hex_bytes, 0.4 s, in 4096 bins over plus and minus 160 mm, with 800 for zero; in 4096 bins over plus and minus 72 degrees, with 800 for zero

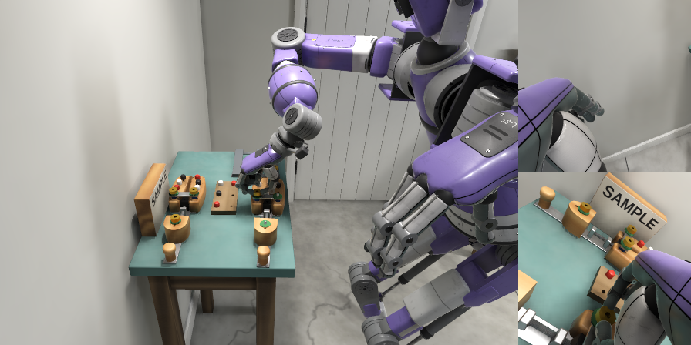R -4 522 742, 1 100 -1, -100 1 5, 5, tips 17 32 106, 19 60 107, 7 43 67, -10 41 59. L 172 241 266, 0 100 0, 99 0 17, 96, tips 15 12 123, 21 -106 124, 4 -106 125, -13 -107 122. Base. Camera 573, 0 52 85, 100 0 0

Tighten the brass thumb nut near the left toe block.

8067EA8067F8802D27FFF8008008008008008008008007E980080D7F7800800800800800800000800800800800800800800800800800800800800800800
